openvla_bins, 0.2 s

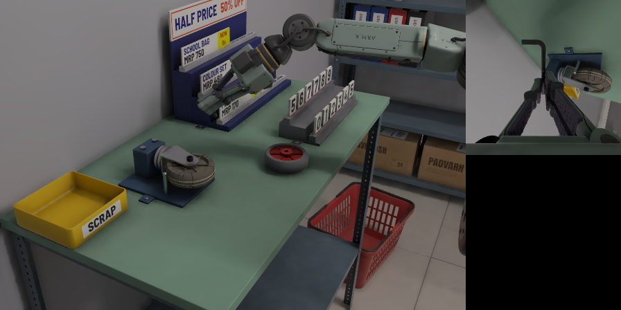R -56 -114 1070, -79 57 22, 42 77 -48, 6. Base. Camera 559, 0 -88 -48

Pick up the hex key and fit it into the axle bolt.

125 131 120 67 157 161 0 128 128 128
